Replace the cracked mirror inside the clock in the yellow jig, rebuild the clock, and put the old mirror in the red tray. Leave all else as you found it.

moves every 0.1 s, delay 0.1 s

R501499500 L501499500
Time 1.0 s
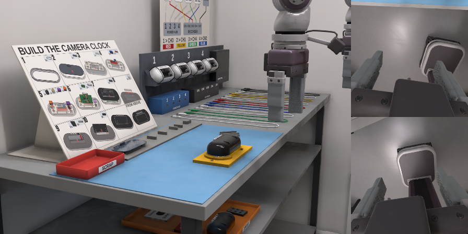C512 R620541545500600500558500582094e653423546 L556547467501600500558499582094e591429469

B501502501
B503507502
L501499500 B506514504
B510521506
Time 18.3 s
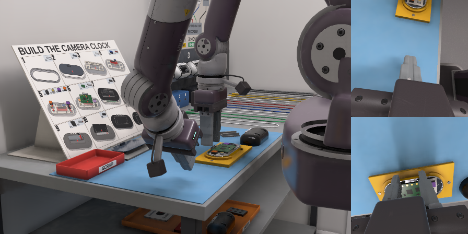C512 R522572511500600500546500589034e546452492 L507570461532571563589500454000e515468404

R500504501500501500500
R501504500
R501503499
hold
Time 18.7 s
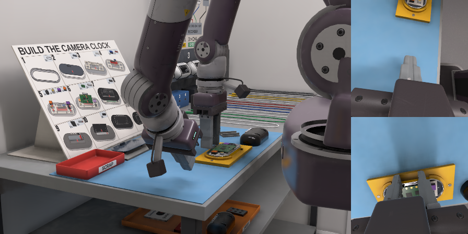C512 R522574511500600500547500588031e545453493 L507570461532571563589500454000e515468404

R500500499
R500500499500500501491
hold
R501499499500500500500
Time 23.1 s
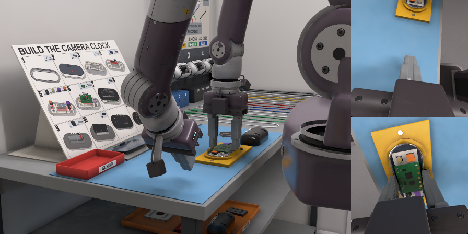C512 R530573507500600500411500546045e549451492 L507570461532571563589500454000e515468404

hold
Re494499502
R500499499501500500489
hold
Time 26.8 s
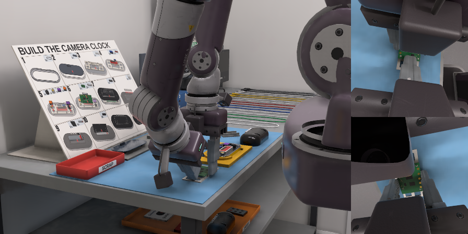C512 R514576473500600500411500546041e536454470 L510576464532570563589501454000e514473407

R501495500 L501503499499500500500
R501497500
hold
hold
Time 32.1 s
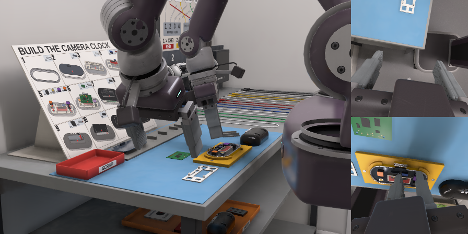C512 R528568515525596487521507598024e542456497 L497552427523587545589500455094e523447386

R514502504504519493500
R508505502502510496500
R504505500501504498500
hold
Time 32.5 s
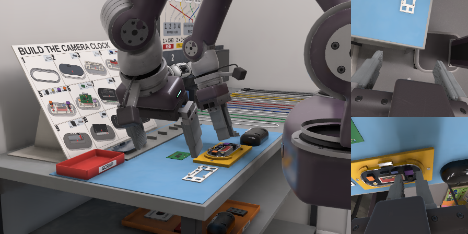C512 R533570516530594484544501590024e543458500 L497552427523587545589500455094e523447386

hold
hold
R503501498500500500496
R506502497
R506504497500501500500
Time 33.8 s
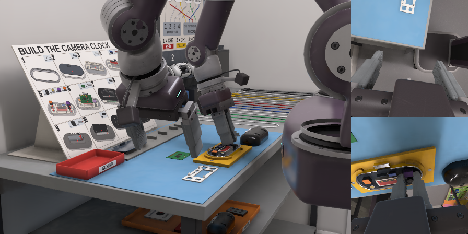C512 R535572515531594484546500589015e542459501 L497552427523587545589500455094e523447386

R501490501500500500496
R499490510
R498495519
R497500524
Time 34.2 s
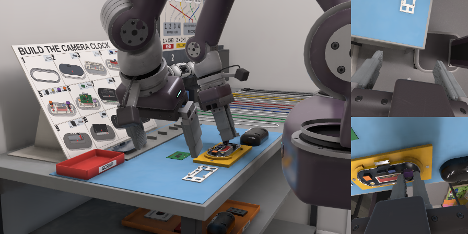C512 R534570517530594484546500589015e544458501 L497552427523587545589500455094e523447386

R497504523
R499507515
R500509506
R500507501
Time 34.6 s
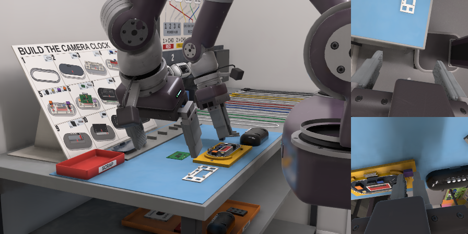C512 R533571526531594484546501589015e543462506 L497552427523587545589500455094e523447386

R500503499
hold
R501500499
hold
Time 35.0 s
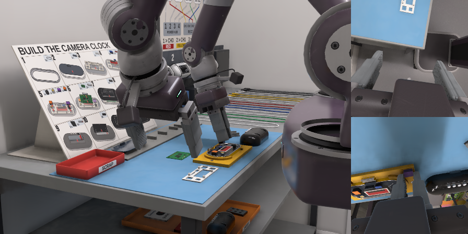C512 R533573527531594484546500589015e542463507 L497552427523587545589500455094e523447386

hold
R501500499500500500515
R501500499500500500503
R501496499
R501489499
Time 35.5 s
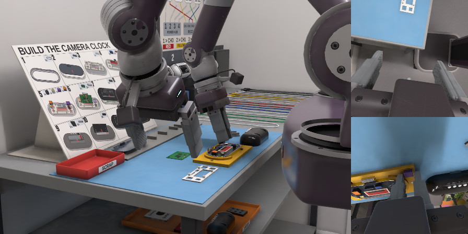C512 R533573526531594484546500589018e542463507 L497552427523587545589500455094e523447386

R499487494
R496489484
R491494471500500500505
R487497456
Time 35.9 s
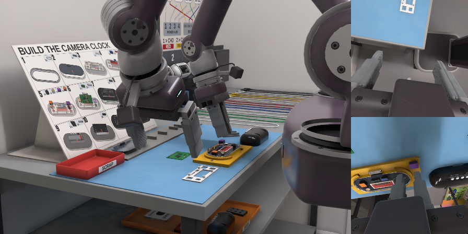C512 R532569522530594485546500589019e543460504 L498552427523587544589500455094e523447386

R485498450
R486499452
R490500464
R495502477
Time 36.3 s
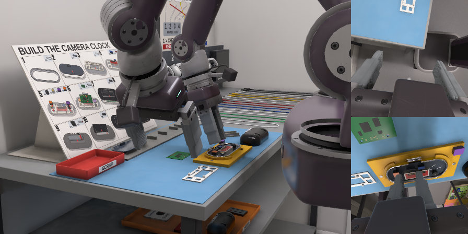C512 R526569503531594485545499589023e539457493 L497552427523587545589500455094e523447386

R498503489
hold
R500500499
hold
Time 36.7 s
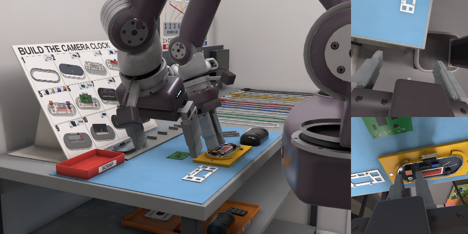C512 R524570499531594484545500589023e537457490 L497552427523587545589500455094e523447386

hold
R503501499500500500492
R505503498
R505504497
R503505498
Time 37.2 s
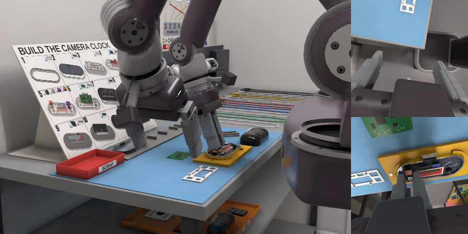C512 R525571499531594484546500589015e537457490 L497552427523587545589500455094e523447386

hold
R501502500
hold
R501500499500500500493
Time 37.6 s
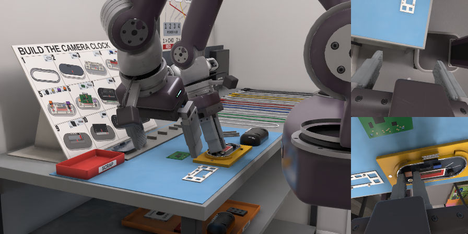C512 R526572498531594484546500589015e537458491 L497552427523587545589500455094e523447386

hold
hold
hold
R500496500
R500492500
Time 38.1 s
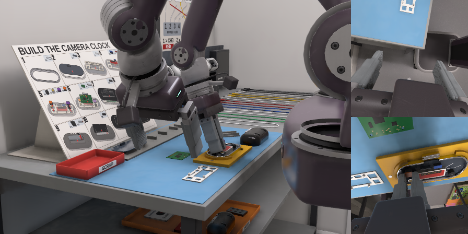C512 R526572498531594484546500589011e536458491 L497552427523587545589500455094e523447386

R496491499
R489492498
R484496497
R482502496
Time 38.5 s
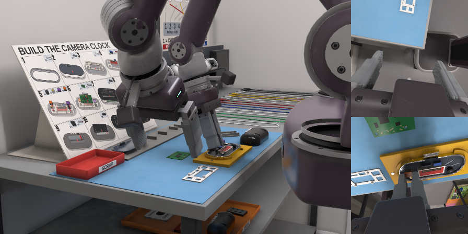C512 R523569498531594484546500589011e537457489 L498552427523587545589500455094e523447386

R485506496
R492508498
R498508499
R501505500
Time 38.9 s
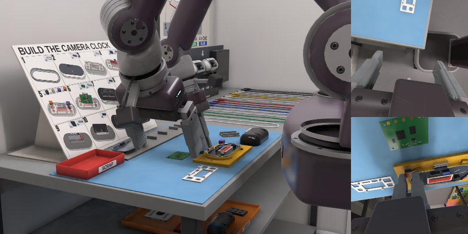C512 R517572497531594484545500589011e533460489 L497552427523587545589500455094e523447386

R501502500
hold
hold
R501499499500500501503
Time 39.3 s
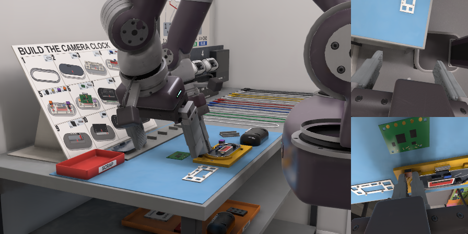C512 R517573497531594484546500589011e532461489 L497552427523587545589500455094e523447386

hold
hold
R501494500
R501488500500499500500
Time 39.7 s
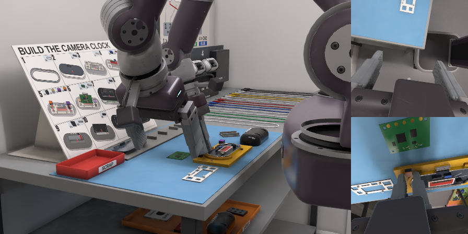C512 R517573497530594484546500589014e532461489 L497552427523587545589500455094e523447386

R503487503499494502500
R506491506498487505505
R511495510496477508500
R515498513495468510500
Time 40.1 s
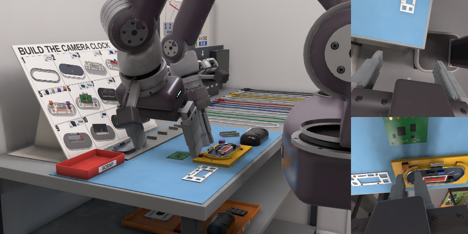C512 R519569499527595486533504594019e536457489 L497552427523587545589500455094e523447386

R518499516495462512500
R519499517496459512500
R520498517497457512500
R519498518498456512500
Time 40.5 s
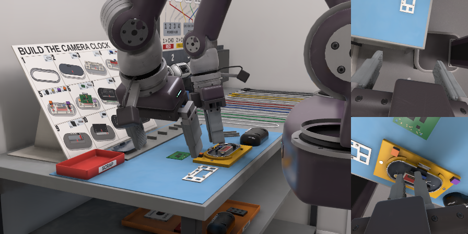C512 R526569505516598492476512596019e543453491 L497552427523587545589500455094e523447386

R519499518500457511500
R519499517502459509500
R516499514503465507500
R513500511502472506500
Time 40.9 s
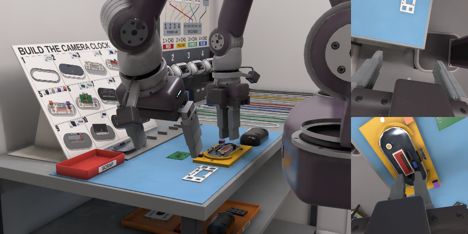C512 R534569513504600498423505564019e552449493 L497552427523587545589500455094e523447386

R508503506502483503500
R504506503501492501500
R501505500
hold
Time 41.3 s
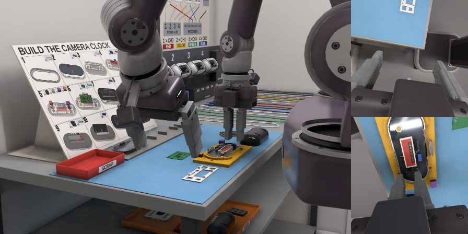C512 R537571515500600500411500545019e555449495 L497552427523587545589500455094e523447386

hold
hold
hold
R501502499500500500496
R501504499
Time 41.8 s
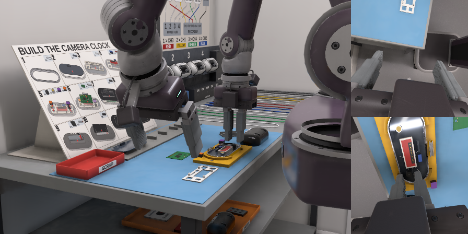C512 R537571515500600500411500546019e555450495 L497552427523587545589500455094e523447386

R501506499
R500505499501499501500
R500503499
R501501499500500500500
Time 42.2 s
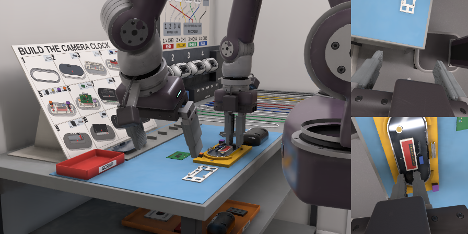C512 R537573515500600500411500545015e554452496 L497552427523587545589500455094e523447386

hold
hold
R500499500500500500493
hold
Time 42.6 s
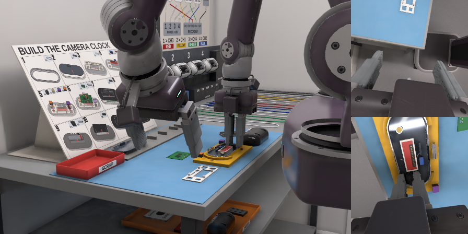C512 R537574515500600500411500545015e554452497 L497552427523587545589500455094e523447386

hold
hold
R501499499
R502495499
R503490501
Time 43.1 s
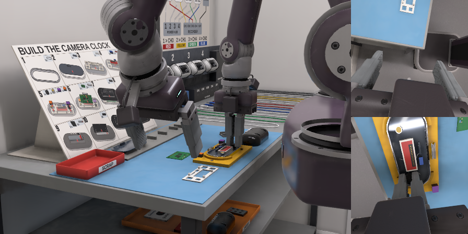C512 R537574515500600500411500545011e553452497 L497552427523587545589500455094e523447386

R508490506
R514494511
R519499514
R519503514
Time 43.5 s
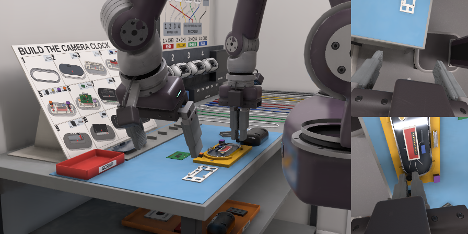C512 R541571518500600500411500545011e557450497 L497552427523587545589500455094e523447386

R512508509
R505510504
R502507501
R501503500
